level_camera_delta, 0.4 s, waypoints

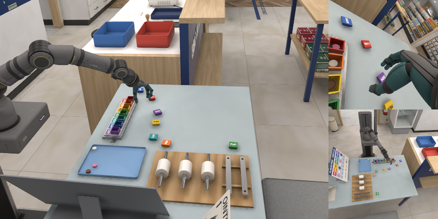R -139 759 1375, -1 100 0, 77 0 64, 53, tips 13 8 105, 18 73 105, 3 73 105. Base. Camera 1682, -3 51 86, 100 5 0

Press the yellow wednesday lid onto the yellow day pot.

R554499419499567500499t500499500i500498500m500499500 B500500500
